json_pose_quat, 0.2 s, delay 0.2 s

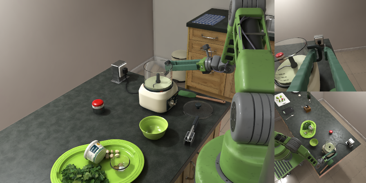R 591 -612 1074, 95 -10 -29, -10 -99 0, 28. Camera 38 595 1733, 46 -71 -53, -85 -52 -5
{"arm": {"position": [0.591, -0.612, 1.074], "rotation": [0.032, 0.803, -0.040, 0.593], "gripper": 0.028}}

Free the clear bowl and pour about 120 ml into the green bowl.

{"arm": {"position": [0.597, -0.612, 1.072], "rotation": [0.032, 0.803, -0.042, 0.593]}}
